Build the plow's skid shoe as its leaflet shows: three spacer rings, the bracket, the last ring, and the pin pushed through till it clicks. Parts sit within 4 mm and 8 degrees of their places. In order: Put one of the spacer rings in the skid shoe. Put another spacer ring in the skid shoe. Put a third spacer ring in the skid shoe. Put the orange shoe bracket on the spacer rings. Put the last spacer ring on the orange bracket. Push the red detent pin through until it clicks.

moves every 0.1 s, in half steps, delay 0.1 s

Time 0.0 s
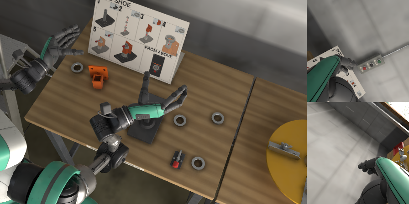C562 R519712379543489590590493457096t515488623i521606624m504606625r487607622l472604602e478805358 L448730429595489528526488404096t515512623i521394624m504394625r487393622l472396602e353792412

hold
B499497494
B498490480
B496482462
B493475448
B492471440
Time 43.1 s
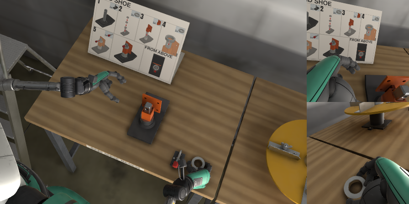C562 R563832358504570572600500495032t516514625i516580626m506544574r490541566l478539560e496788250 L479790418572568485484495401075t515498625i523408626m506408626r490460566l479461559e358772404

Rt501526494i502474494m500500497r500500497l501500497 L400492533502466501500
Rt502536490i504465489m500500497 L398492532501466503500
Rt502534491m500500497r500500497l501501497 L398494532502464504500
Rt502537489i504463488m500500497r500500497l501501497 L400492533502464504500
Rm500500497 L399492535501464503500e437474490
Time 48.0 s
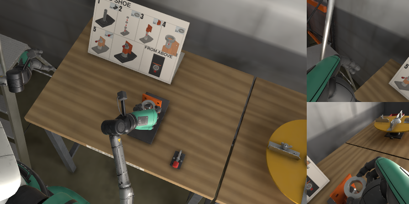C562 R510786398505570571600501491029t516517624i515577625m506545563r490543556l478541551e493795292 L408785445554571546565500424075t515498625i523408626m506408626r490460566l479461559e314754394

R500514512
R501520503e502500494
R500524500
R500528500
R498532499
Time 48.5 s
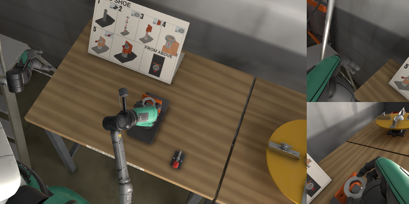C562 R510790402506570572600501491029t516517624i515577625m506545563r490543556l478541551e493795293 L408785445554571546565499424075t515498625i523408626m506408626r490460566l479461559e314754394

R499530497
R499528497
R498526499t501523495i502477495
R500518500t500508499i500492499
R500510500t500499500i500501500
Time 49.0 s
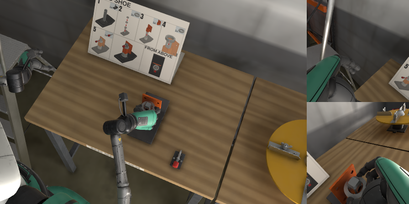C562 R510798402505570572600501491030t516517624i515577625m506545563r490543556l478541551e491797290 L408785445554571546565499424075t515498625i523408626m506408626r490460566l479461559e314754394

R500504500t500499500
Rt501499500i501502500
Rt501498500
Rt500494500i500505500m500499502r500499501l500499501
Rt500493500i500506500m500499505r500499502l501498503
Rt499496500i500503500m500500506r500500505l501498505
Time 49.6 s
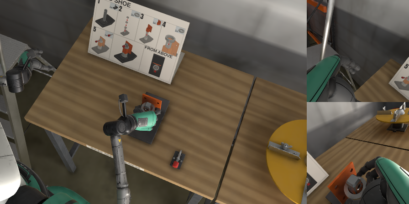C562 R510800402506570572600501491036t516512624i515581625m506545563r490542556l478541551e491797290 L407785445554571546565499424075t515498625i523408626m506408626r490460566l479461559e314754394

R500498496t499505500i500496500m500499509r500498509l501499508
R499488476t499507500i499490500
R500482452i500495500r500499505e515496462
R507482426500504500500t500504500i500495500
R520494406498510499500t500503500i500497500
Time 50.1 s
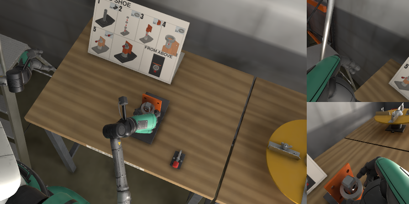C562 R510798397506569572600501491031t515514624i515578625m506543574r490540566l479539560e492797286 L408785445554571546565499424075t515498625i523408626m506408626r490460566l479461559e314754394

R533510400498514499500t500503500i500497500
R543524404498516499500t501500500e509488406
R547534409498516499500t501508499i501491499m500500499r500500499l500500499e508480407
R550540411497516501500t500502500i500499500m500500501r499500500e504474410
R551542414499516502500t500506499i500495499m500501500r500500499e500472412
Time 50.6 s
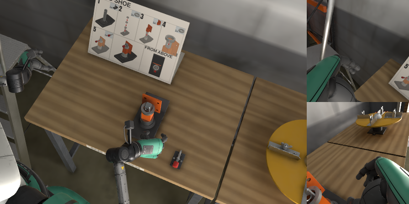C562 R519801373514570570598500480025t515518624i515573625m506543574r490540566l479539560e494794263 L408785445554571546565499424075t515498625i523408626m506408626r490460566l479461559e314754394

R551540414500516500500t499498500i499504500m500500501r500500501e497468417
R551542414498516499500e493464422
R551544421498516499500e490466434
R540550449498512499500e489484465
R526550481498508499500
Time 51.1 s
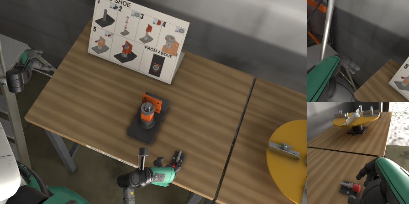C562 R532812351523570567594500467024t515520624i515574625m506543574r490540566l479539559e493786242 L408785445554571546565500424075t515498625i523408626m506408626r490460566l479461559e314754394

R513532499
R505510503
R500500500500502500500
hold
hold
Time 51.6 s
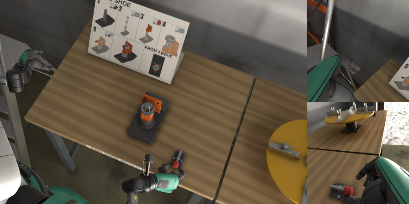C562 R536819348526571566593500463024t515519624i515574625m506543574r490540566l479539559e492787241 L408785445554571546565499424075t515498625i523408626m506408626r490460566l479461559e314754394

R506520516500502500500
R512538529499504502500t500503500i500498500
R514540530t500505500i500496500
R510530521i500496500
R505522510t500504500i500496500
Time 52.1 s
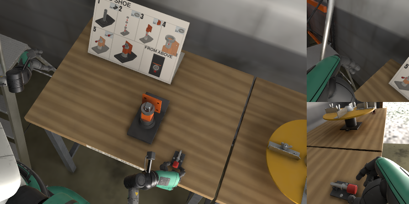C562 R538825353527571565592500461021t515522624i515573625m506543574r490540566l479539559e490791247 L408785445554571546565500424075t515498625i523408626m506408626r490460566l479461559e314754394

R501514503t500503500i500496500e501500506
R500506500t500503500i500496500
Rt500503500i500496500
Rt500503500i500496500
Rt500503500i500496500
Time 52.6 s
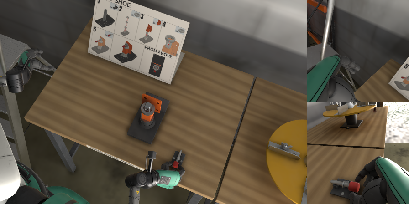C562 R539828354527571565592500461013t515527624i515567625m506543574r490540566l479539559e490792249 L408785445554571546565500424075t515498625i523408626m506408626r490460566l479461559e314754394

Rt500503500i500496500
Rt500503500i500495500
Rt500503500i501495500
Rt500505499i501494498r500500499
Rt502519494i503481493m500500498r500500497l500500498
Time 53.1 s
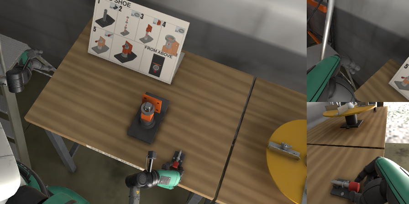C562 R539828354527571565592500461008t515530624i515563626m506543574r490540566l479539559e490792248 L408785445554571546565499424075t515498625i523408626m506408626r490460566l479461559e314754394

Rt503531487i505470486m500500497
Rt503527489i504475489m500500497r500500497l501500497
Rt502517494i503483493m500500497r500500497
R499496502t501513496i500485495m500500497r500500497l501501498
R496476502t502513496i499485494m500500497r500500497l501501498
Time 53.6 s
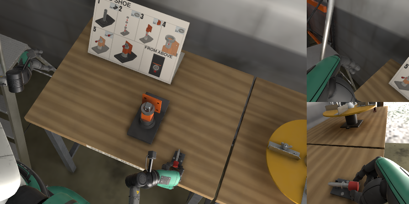C562 R539828354527571565592500461005t515532624i519561625m506543571r490540562l479539556e490792248 L408785445554571546565499424075t515498625i523408626m506408626r490460566l479461559e314754394

R490452505m500500497r500500497l500500498
R466434519m500500497l500500498
R441428533t503515495i502486495m500500497r500501497l500500498e502516534
R421432544501500498500t503517494i502484494m500500497l500501498e497526553
R415438547t503520493i503481493e489530565
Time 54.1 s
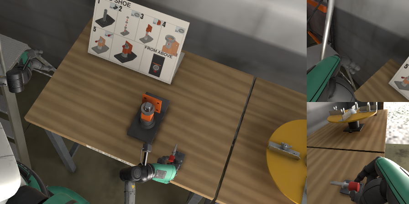C562 R532816358527571565592501461006t515531624i516561625m507543566r490540558l479540553e491793252 L408785445554571546565500424075t515498625i523408626m506408626r490460566l479461559e314754394

R411442550t503523491i504477490m500501498r500501499l500501499e483532575
R411442550t503527489i505474488l500501499e480530582
R411444550t503529488i504471486m500501499r499501499e477526590
R415446550t504532485i505468483r499501499e476520592
R439462551r499502499
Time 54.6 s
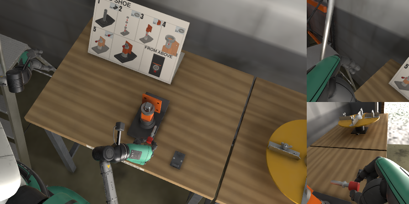C562 R509801370528571565592500461005t516532624i516561625m507544563r490542556l478542551e486801272 L408785445554571546565500424075t515498625i523408626m506408626r490460566l479461559e314754394

R466482549
R487494532501498498500t503525490i504474488m500501499
Rt502517494i502482493r500501499l500500499
Rt502513496i501485495
hold
